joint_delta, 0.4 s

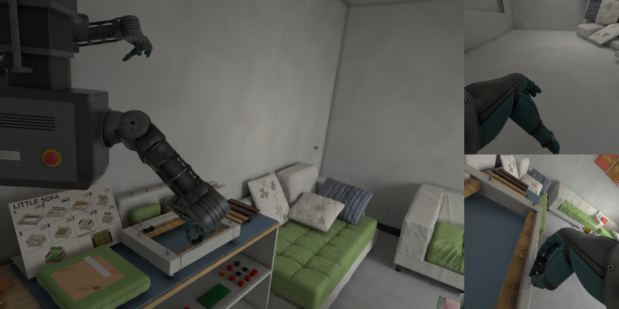R joints -36 47 -3 119 -3 -71 93, 311 -448 160, 0 1 -100, 54 -84 -1, 40, tips 16 20 124, 24 75 125, 7 75 125, -10 43 56. L joints 133 -8 -84 68 57 -89 19, 529 -137 911, 67 51 -54, -71 65 -27, 96, tips 15 12 123, 21 -106 124, 4 -106 125, -13 -107 122. Torso joints 584. Base. Camera -891 -456 864, 96 -9 -25, -7 -99 9

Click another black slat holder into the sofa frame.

R501500499500500499500485t503530491i499485497m499486496r500500500 L500500500501500500500500 B495504496
